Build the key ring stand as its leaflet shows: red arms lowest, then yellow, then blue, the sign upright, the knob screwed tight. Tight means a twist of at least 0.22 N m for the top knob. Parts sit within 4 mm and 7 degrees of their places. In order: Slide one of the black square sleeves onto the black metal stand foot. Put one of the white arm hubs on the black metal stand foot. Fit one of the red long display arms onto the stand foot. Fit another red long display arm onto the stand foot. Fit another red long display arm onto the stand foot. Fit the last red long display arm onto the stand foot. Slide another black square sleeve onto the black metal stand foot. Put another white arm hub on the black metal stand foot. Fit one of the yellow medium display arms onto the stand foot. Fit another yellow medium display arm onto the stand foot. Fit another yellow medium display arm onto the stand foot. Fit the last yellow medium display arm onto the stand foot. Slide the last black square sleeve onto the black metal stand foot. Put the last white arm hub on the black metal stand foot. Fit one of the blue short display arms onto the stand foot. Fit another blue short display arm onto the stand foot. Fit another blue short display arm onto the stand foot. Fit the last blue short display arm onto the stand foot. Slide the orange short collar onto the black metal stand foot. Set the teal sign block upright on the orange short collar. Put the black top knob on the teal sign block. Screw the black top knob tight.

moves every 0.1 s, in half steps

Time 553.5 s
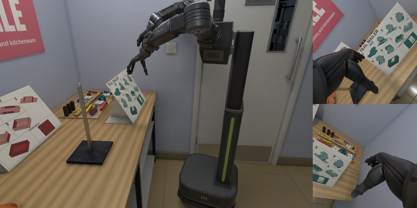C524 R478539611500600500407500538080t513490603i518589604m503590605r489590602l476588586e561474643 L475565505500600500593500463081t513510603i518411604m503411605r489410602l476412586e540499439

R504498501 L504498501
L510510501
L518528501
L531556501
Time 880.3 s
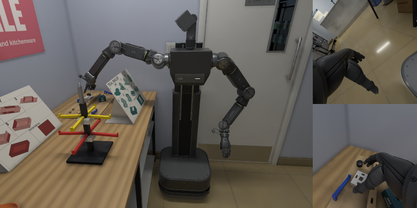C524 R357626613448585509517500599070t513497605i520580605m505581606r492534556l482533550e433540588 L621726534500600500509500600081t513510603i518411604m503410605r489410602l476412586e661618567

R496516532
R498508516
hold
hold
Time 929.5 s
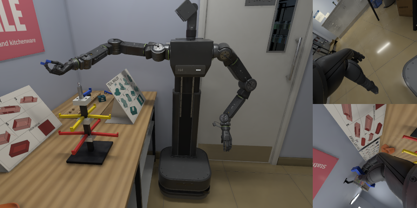C524 R364547484439445443477581446007t514528605i518548605m504548605r492534555l482533550e430537585 L622711534500600500509500600081t513510603i518411604m503410605r489410602l476412586e661603567

R494502494488506482500
R492506488480510472500
R492508486476512466500
R494510484474514462500
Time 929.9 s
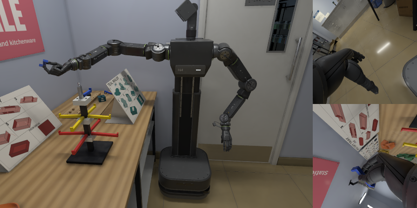C524 R362548482428449453486577438007t514528605i518548605m504548605r492534555l482533550e429539583 L622711534500600500509500600081t513510603i518411604m503410605r489410602l476412586e661603567

R494508484474514460500
R496510482474514460500
R498510482474514458500
R500512480476516458500
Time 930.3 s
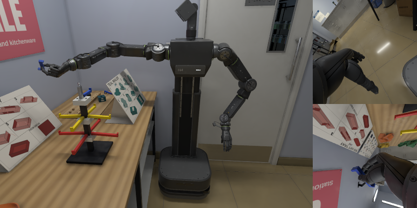C524 R360550480415460466497569428007t514528605i518548605m504548605r492534555l482533550e428541578 L622711534500600500509500600081t513510603i518411604m503410605r489410602l476412586e661603567

R504512480476516458500
R508514478476514458500
R510512478476514458500
R512510476476514458500
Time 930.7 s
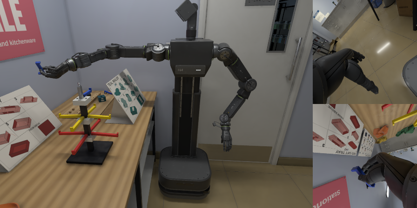C524 R361553476405478477506558419007t514528605i518548605m504548605r492534555l482533550e428544574 L622711534500600500509500600081t513510603i518411604m503410605r489410602l476412586e661603567

R516510474478514456500
R520510474478514456500
R522508474478514456500
R526508474480516456500
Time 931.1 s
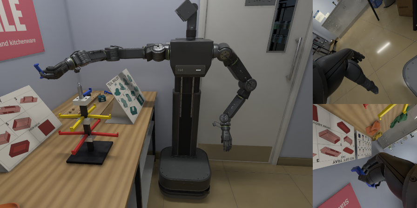C524 R363556472401499487511545412007t514528605i518548605m504548605r492534555l482533550e428547568 L622711534500600500509500600081t513510603i518411604m503410605r489410602l476412586e661603567

R530506472480516456500
R534504472480514456500
R536502470482514456500
R540498470482514456500
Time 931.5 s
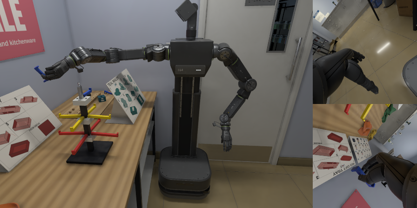C524 R368558467403522494513532406007t514528605i518548605m504548605r492534555l482533550e428550562 L622711534500600500509500600081t513510603i518411604m503410605r489410602l476412586e661603567

R544496470484514454500e508506456
R548492470484514454500e508498456
R552490472484516454500e510500454
R556486472486516454500e512500454
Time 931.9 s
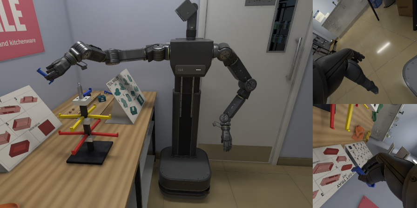C524 R375558462411546499512520403007t514528605i518548605m504548605r492534555l482533550e429551555 L622711534500600500509500600081t513510603i518411604m503410605r489410602l476412586e661603567

R560482472486514454500
R564476472488514454500
R570472474488514452500
R572468478490514452500
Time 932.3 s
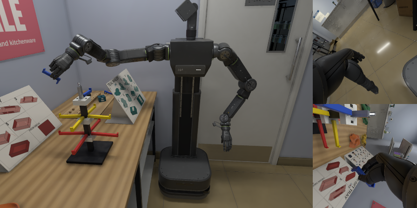C524 R385555458426567501508510401007t514528605i518548605m504548605r492534555l482533550e431550547 L622711534500600500509500600081t513510603i518411604m503410605r489410602l476412586e661603567

R576464480492514452500
R580458482492514452500e516470458 Le500502500
R586454482494514452500e514450468 Le500500502
R588448486496514452500e510424484
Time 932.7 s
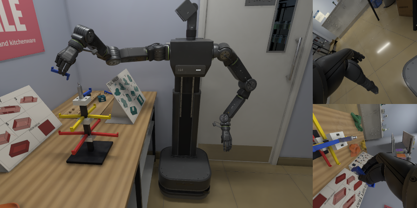C524 R399550454446584502502504400007t514528605i518548605m504548605r492534555l482533550e434547540 L622711534500600500509500600081t513510603i518411604m503410605r489410602l476412586e661603567

R586444490498514454500e510412494
R576446496498512458500e510416500
R564452502498510464500e510428502
R550460504500508472500e510444504
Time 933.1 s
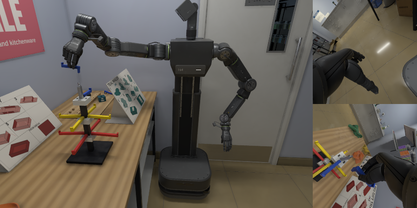C524 R411542452466594504497503400007t514528605i518548605m504548605r492534555l482533550e435534539 L622712534500600500509500600081t513510603i518411604m503410605r489410602l476412586e661603568

R538468504500506480500e510456502
R522482496500504486500e510468496
R506496486e512478488
R488514470500500494500e518482476
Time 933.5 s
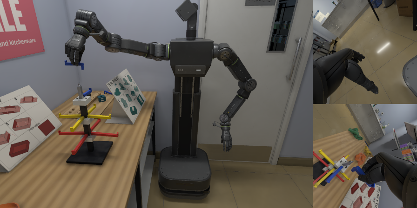C524 R415540451474596505495504400007t514528605i518548605m504548605r492534555l482533550e437528539 L622711534500600500509500600081t513510603i518411604m503410605r489410602l476412586e661603568

R474532458e522492462
R464558448e526504456
R462580446
R466590454498500502500
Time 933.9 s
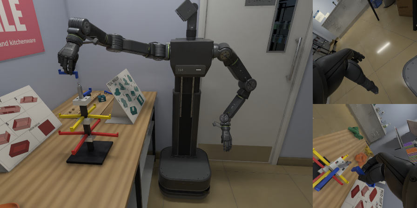C524 R409549443475597505495504400007t514528605i518548605m504548605r492534555l482533550e441527532 L622711534500600500509500600081t513510603i518411604m503410605r489410602l476412586e661603568

R474590466
R482580478
R488564486
R494542494
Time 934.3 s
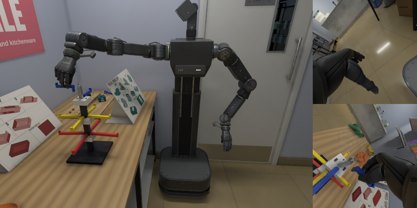C524 R406562439475597505495504400007t514528605i518548605m504548605r492534555l482533550e442533528 L622711534500600500509500600081t513510603i518411604m503410605r489410602l476412586e661603568

hold
hold
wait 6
R502498504
hold
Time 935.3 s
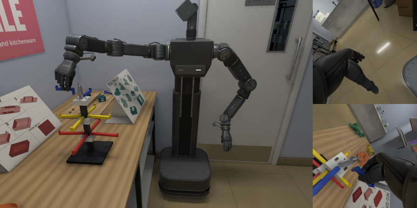C524 R406564438474597504495503400007t514528605i518548605m504548605r492534555l482533550e441534528 L622711534500600500509500600081t513510603i518411604m503410605r489410602l476412586e661603568

hold
hold
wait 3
R508504502502500502500
R514512502504498502500
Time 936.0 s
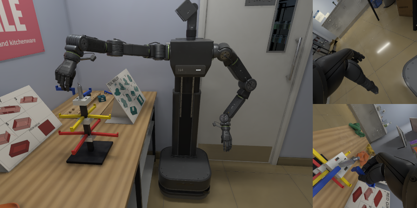C524 R406564439474596505495504400007t514528605i518548605m504548605r492534555l482533550e441534528 L622711534500600500509500600081t513510603i518411604m503410605r489410602l476412586e661603568

R518520504
R518524504504498502500
R512526504
R508524502502500500500
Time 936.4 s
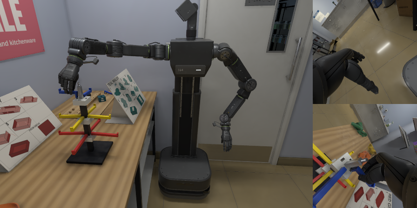C524 R408568439473596507496506400007t514528605i518548605m504548605r492534555l482533550e440535529 L622711534500600500509500600081t513510603i518411604m503410605r489410602l476412586e661603568

R504516502
hold
hold
hold
hold
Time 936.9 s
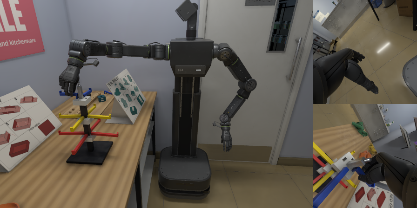C524 R409570439473596507496506400007t514528605i518548605m504548605r492534555l482533550e440536529 L622711534500600500509500600081t513510603i518411604m503410605r489410602l476412586e661603568

R502508502
R502518502
hold
R502510504
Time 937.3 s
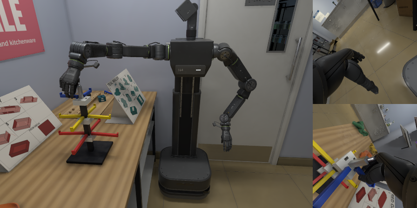C524 R409572439473596507496506400007t514528605i518548605m504548605r492534555l482533550e440537530 L622711534500600500509500600081t513510603i518411604m503410605r489410602l476412586e661603568

hold
hold
R502498502
hold
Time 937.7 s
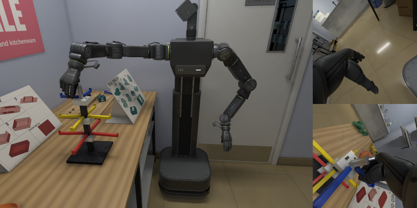C524 R409573439473596507496506400007t514528605i518548605m504548605r492534555l482533550e440537530 L622711534500600500509500600081t513510603i518411604m503410605r489410602l476412586e661603568

Rt499501499i500499500m499500500
Rt500501500i500499500m499500500
Rt501500500i500501500m500501500
Rt500499500i500501500
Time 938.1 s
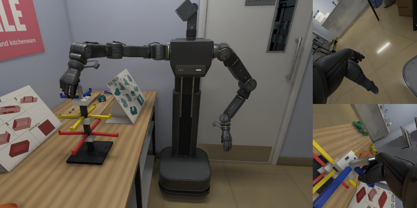C524 R409573439473596507496506400010t514526605i518550605m503549605r492534555l482533550e440537530 L622711534500600500509500600081t513510603i518411604m503410605r489410602l476412586e661603568

Ri500502500m501502500
Rt500498500i500502500m500502500
R502494502t500495500i500506500m500506500
R506478500i501506500m501507500
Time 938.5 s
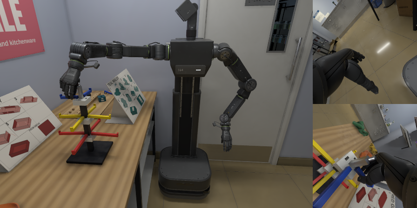C524 R409573439473596507496506400017t514523605i518554605m504553605r492534555l482533550e440537530 L622711534500600500509500600081t513510603i518411604m503410605r489410602l476412586e661603568

R512462500t499497499
R514454500500504500500i502502500
R510456502500508500500
R498458510502516498500
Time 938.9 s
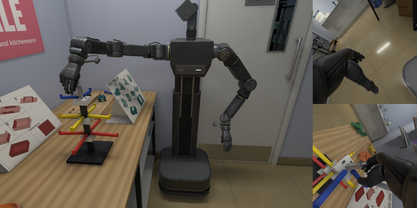C524 R410566439474596508493506400023t513521604i520557605m505557605r492534555l482533550e441535529 L622711534500600500509500600081t513510603i518411604m503410605r489410602l476412586e661603568

R484462522502526496500
R464466540502536494500
R446472556500544492500
R428482572498548492500
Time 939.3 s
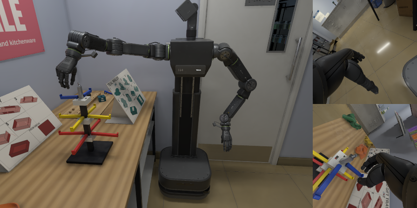C524 R404561445479597513474507404023t513521604i520557605m505557605r492534555l482533550e440533530 L622712534500600500509500600081t513510603i518411604m503410605r489410602l476412586e661603568

R418492584496550492500
R410506592496552492500
R406516596494552492500
R406528600494552492500
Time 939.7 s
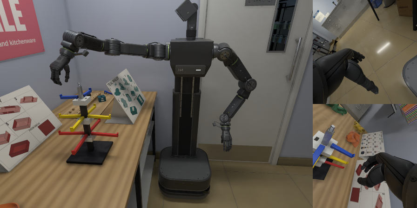C524 R390562459488598515448507415023t513521604i520557605m505557605r492534555l482533550e435534539 L622711534500600500509500600081t513510603i518411604m503410605r489410602l476412586e661603568

R406540604494550492500e470518564
R408550606492550492500
R412558606492550492500
R416568606492548494500
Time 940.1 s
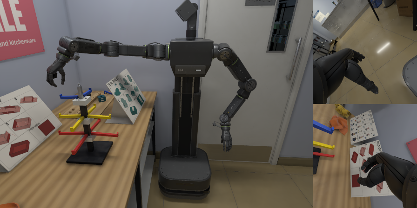C524 R376571476497599512427506432023t513521604i520557605m505557605r492534555l482533550e431538550 L622711534500600500509500600081t513510603i518411604m503410605r489410602l476412586e661603568

R420574608492546494500
R428580608490544494500
R434584608490544494500
R440588606490542494500
